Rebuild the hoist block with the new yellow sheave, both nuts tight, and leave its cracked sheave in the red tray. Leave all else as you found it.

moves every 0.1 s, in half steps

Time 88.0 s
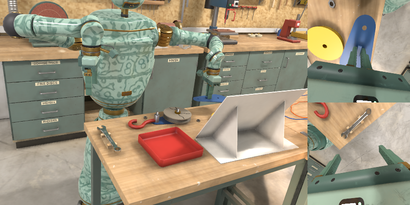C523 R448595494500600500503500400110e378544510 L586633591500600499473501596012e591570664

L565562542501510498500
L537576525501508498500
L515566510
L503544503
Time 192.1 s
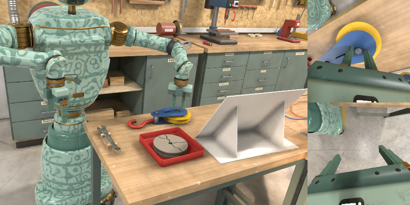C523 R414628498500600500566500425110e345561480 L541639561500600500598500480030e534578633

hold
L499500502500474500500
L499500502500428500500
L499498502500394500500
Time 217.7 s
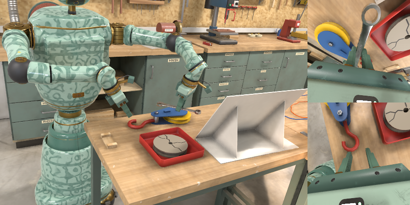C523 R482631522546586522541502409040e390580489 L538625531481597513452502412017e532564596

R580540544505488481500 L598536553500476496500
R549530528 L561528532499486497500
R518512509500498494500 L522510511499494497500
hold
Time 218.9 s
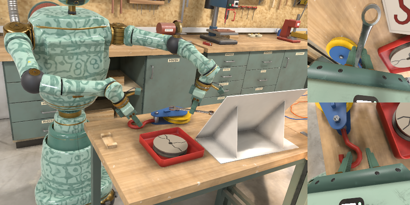C523 R494646529556580523539500408040e395592496 L555631540482598510465503406017e533567600

R498536499
R498520499
R497506501
hold
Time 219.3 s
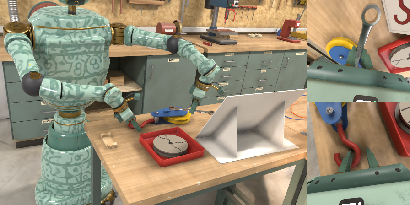C523 R494651529556580522537500407040e394594497 L555631540482598510465503406017e533567600

hold
R499500502500500500461
hold
hold
hold
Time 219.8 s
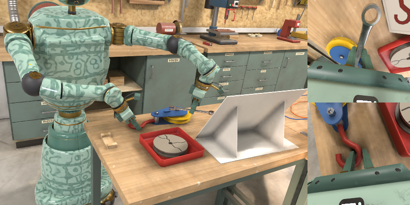C523 R494651529556580522537500407022e394594497 L555631540482598510465503406017e533567600

hold
hold
L525500514501516498500
L550504526500532496500e498500495
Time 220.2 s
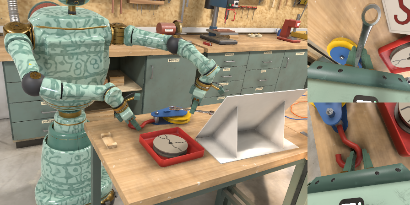C523 R494651529556580522535500406022e395594497 L556631541483598510461503408017e533567599

L558512529500536494500
L548518525500530494500
L528532515500518496500
L510538506
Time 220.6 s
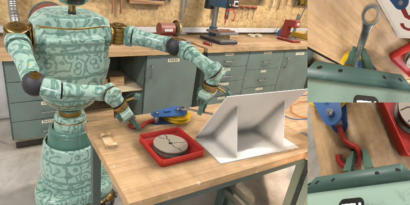C523 R494651529556580522535500406021e394594497 L566635546488598513443504418017e532570598

L499526502
L498508499
hold
hold
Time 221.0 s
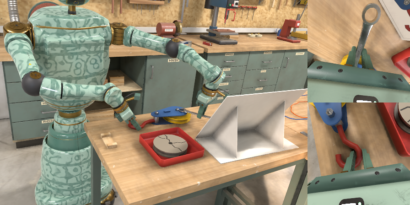C523 R494651529556580522535500406021e394594497 L566639546488598514442504419017e531571597

L496496500498498499500
L493494502496496499500
L493494506498496499500
L497496514499494502500
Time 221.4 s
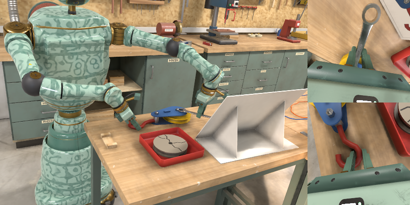C523 R494651529556580522535500406021e394594497 L565638546489599512444504417017e532571600

L503498520499484502500
L508498529500474500500
L506498528500472500500
L501498524502476501500
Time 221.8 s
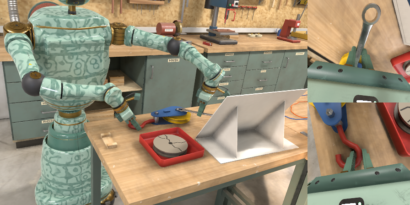C523 R494651529556580522535500406021e394594497 L567638551486599509459502409017e534570605

L497498518502482501500
L495496513500488500500
L495496507500494500500
hold
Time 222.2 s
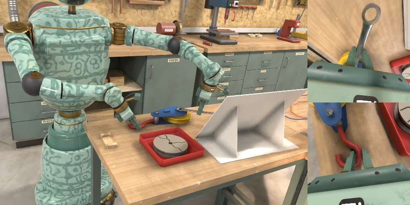C523 R494651529556580522535500406021e394594497 L566638554485599508468503405017e535570609

hold
L489496500
L482496497500504500500
L480496486500518500500
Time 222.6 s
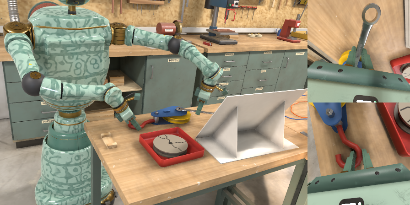C523 R494651529556580522535500406021e394594497 L564638554485599508467503406017e535569610

L483496472500534500500
L481498465500544500500
L478498463499546502500
L475500465499546502500
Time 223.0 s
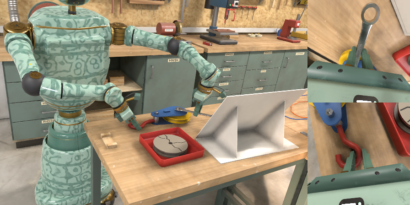C523 R494651529556580521535500406021e394594497 L562638548488599512444503417017e534570605

L471500465499546502500
L467500468499548502500
L465500469499548502500
L461500472499548502500e496496483
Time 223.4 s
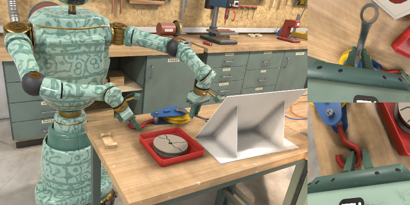C523 R494651529556580521535500406020e394594497 L557638542492599515421503439018e532571600

L462500477499546502500
L470500484499532502500
hold
hold
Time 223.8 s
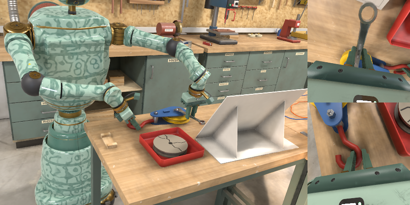C523 R494651529556580522536500407019e394594497 L553638539496599516411504455018e532570598

hold
L483500493499512502500
L478500491499520502500
hold
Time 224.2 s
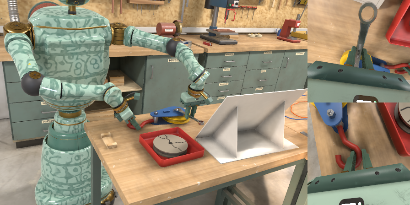C523 R494651529556580522536500407019e394594497 L552638539497599516408504460018e532570598

hold
hold
L497500501501494503500
L506500502501484503500
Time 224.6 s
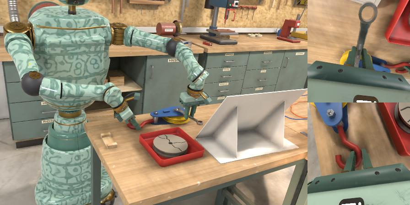C523 R494651529556580522536500407019e394594497 L551638538496599516409503459018e532571598

L509500499499486502500
L510498495
L511498489
L514498486
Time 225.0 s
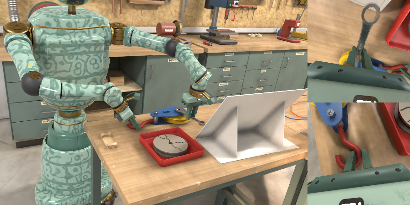C523 R494651529556580522536500407019e394594497 L553638538494599516411502454017e531571596

L517500485
L517500483501500498500
hold
L504498495
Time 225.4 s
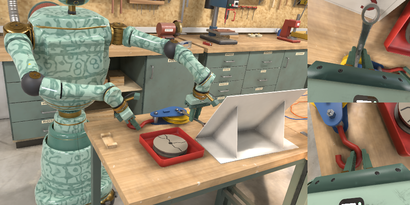C523 R494651529556580522536500407019e394594497 L556638534495599516411503454017e529572591

hold
hold
L496472499500498500500
L486448497500492500500
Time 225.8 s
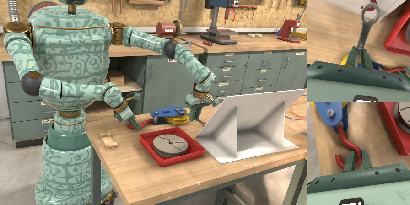C523 R494651529556580522536500407019e394594497 L556636534495599516412503453017e529571591

L459454490500474500500
L432478482501456503500
L419494477501448503500
L415500476501446503500
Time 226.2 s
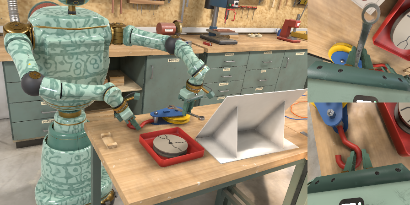C523 R494651529556580522536500407019e394594497 L544630531491599514427503431017e530566593

L414500478501444503500
L419500477499448502500
L447500486499468502500
L481500495499488502500
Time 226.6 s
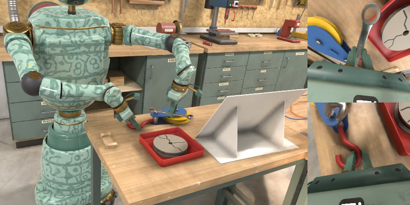C523 R494651529556580522536500407019e394594497 L529630527487599510454503411017e531565593

hold
hold
hold
hold
L519502505501516498500
